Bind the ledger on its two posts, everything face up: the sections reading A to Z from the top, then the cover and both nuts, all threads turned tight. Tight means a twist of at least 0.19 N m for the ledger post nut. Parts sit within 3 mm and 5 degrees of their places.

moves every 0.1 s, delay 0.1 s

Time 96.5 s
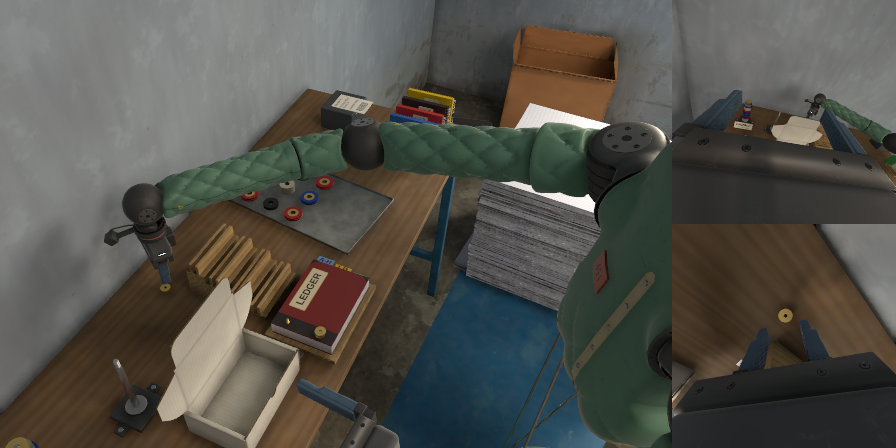C544 R397764483498600499445500583044e520700526 L483653329415507553552488585110e562766275

R501503502501497499500
hold
R501498501
hold
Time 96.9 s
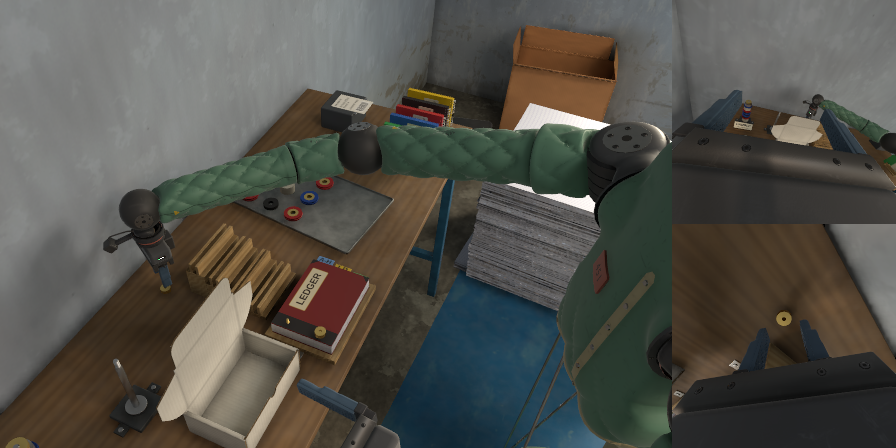C544 R397766483500600500442500581044e518700523 L483653329415507553552488585110e562766275

R501499500
hold
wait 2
R501513500
R500527500
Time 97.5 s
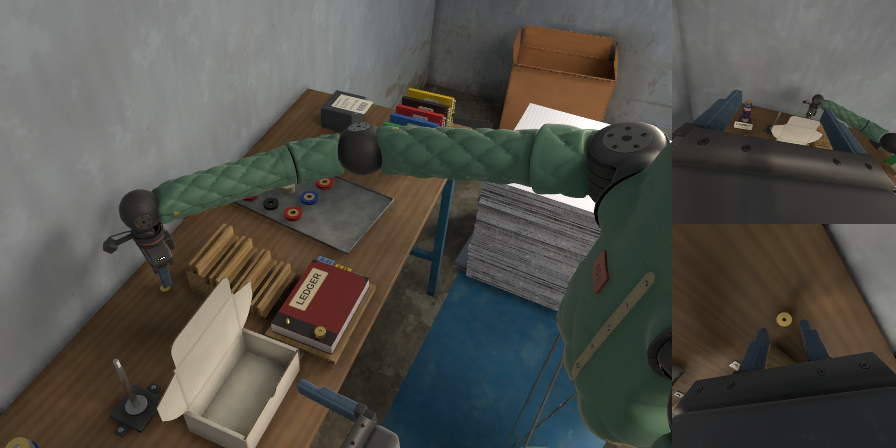C544 R397767483500600500442500581044e518700523 L483653329415507553552488585110e562766275

R501529500
R500519500
R501508500
hold
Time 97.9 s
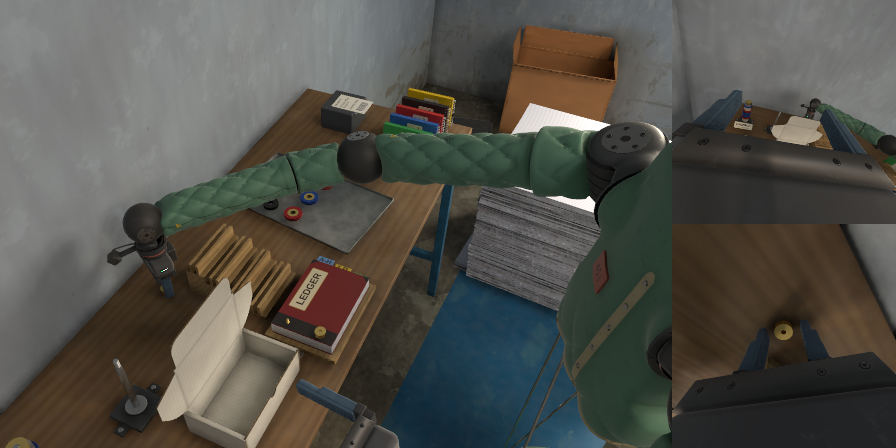C544 R396777483500600500442500581044e518704520 L483653329415508553552488585110e562766275

hold
R501498500500500500460
R501499500500500500460
R501499500500500500460
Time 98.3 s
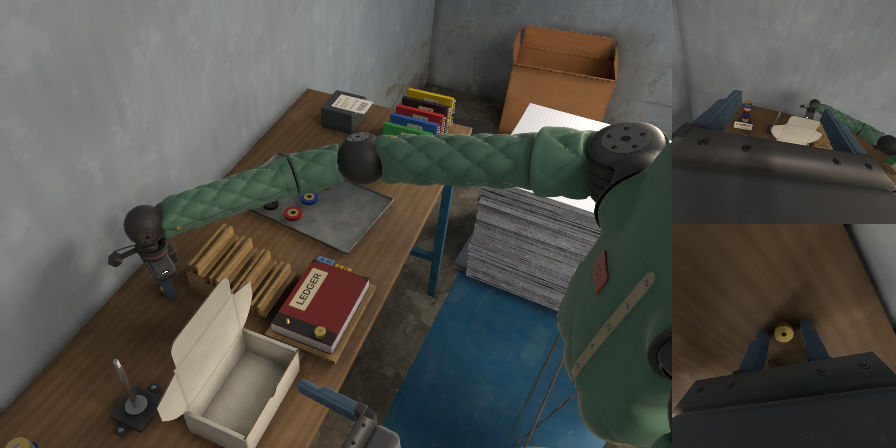C544 R396778483500600500442500581044e518705520 L483653329415507553552488585110e562766275

R502498501500500500464
hold
hold
R501495500
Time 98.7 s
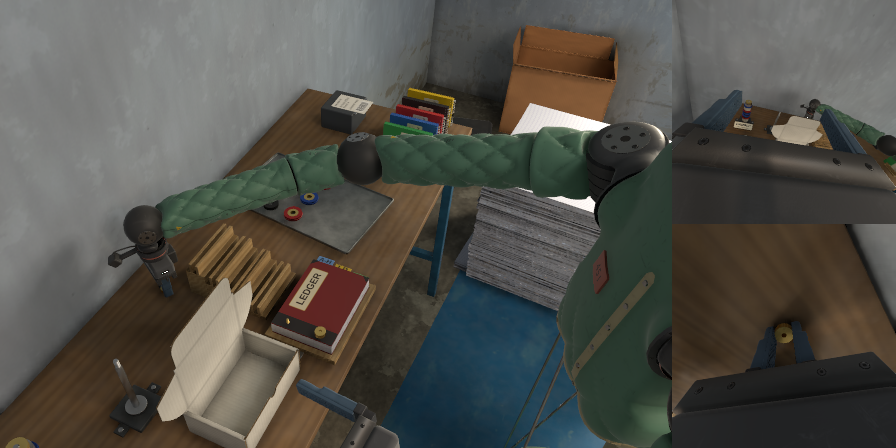C544 R396778483500600500442500581023e518705520 L483653329415507553552488585110e562766275

R501476500
R501455500500498500500
R501441500500494500500
R502441500499490500500
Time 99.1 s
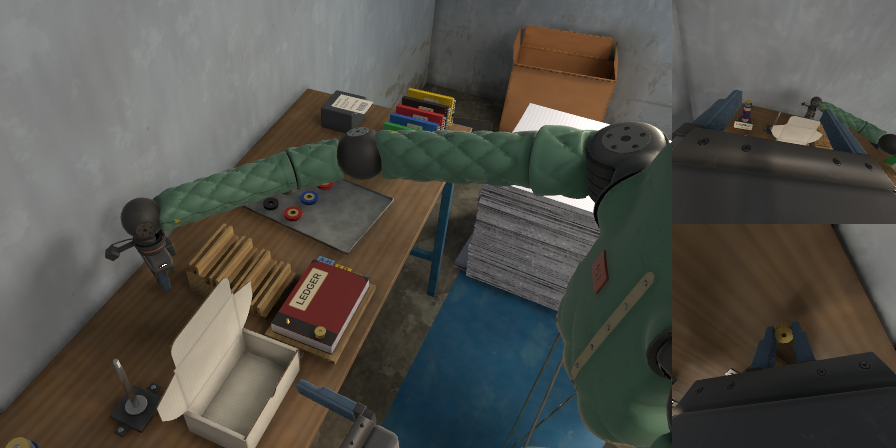C544 R396766483500600500440500580023e518698523 L483653329415507553552488585110e562766275

R501442501499489500500
R503444499500488500500
R510447495500487500500
R521451492500486500500
